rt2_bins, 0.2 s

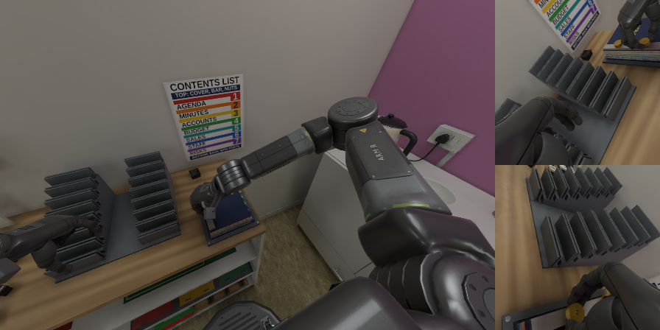R 413 -36 78, 0 0 -100, 68 74 0, 17, tips 12 28 124, 23 58 124, 7 63 126, -11 43 56, -22 42 51. L 379 259 162, 0 0 -100, -86 50 0, 62, tips 15 -8 124, 24 -85 125, 6 -85 125, -10 -41 66, -21 -39 60. Base. Camera 77 -33 575, 67 -31 -67, -41 -91 1

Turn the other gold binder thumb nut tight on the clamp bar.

0 129 126 129 128 128 124 250 128 130 127 128 127 127 128 127 127 128 128 128 128 128 128 128 128 128 128 128 128 90 128 128 128 128 128 128 128 128 128 128 128 128 128 128 128 128 128 128
